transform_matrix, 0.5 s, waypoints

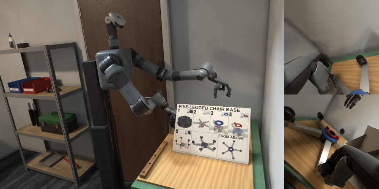R 410 56 911, 0 0 -100, 98 -18 0, 47, tips 17 16 124, 26 79 125, 6 79 125, -13 42 57. L 741 100 1094, -1 -1 -100, -97 -26 1, 72, tips 16 -2 124, 28 -91 125, 6 -91 124, -13 -40 66. Base. Camera 494 -1314 1545, -21 94 -28, 98 19 -10
right matrix: 0.182 0.983 0.000 0.410 0.983 -0.182 0.002 0.056 0.002 0.000 -1.000 0.911; gripper: 0.047; thumb: 0.017 0.016 0.124; index: 0.026 0.079 0.125; middle: 0.006 0.079 0.125; ring: -0.013 0.042 0.057
left matrix: 0.260 -0.966 -0.005 0.741 -0.966 -0.260 -0.010 0.100 0.008 0.007 -1.000 1.094; gripper: 0.072; thumb: 0.016 -0.002 0.124; index: 0.028 -0.091 0.125; middle: 0.006 -0.091 0.124; ring: -0.013 -0.040 0.066
base: 0.000 0.000 0.000

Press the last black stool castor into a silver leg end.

right matrix: 0.182 0.983 0.000 0.410 0.983 -0.182 0.002 0.055 0.002 -0.001 -1.000 0.913; gripper: 0.050; thumb: 0.017 0.015 0.124; index: 0.027 0.081 0.125; middle: 0.006 0.080 0.125; ring: -0.014 0.042 0.057
left matrix: 0.260 -0.966 -0.005 0.741 -0.966 -0.259 -0.009 0.100 0.008 0.007 -1.000 1.095; index: 0.027 -0.091 0.125
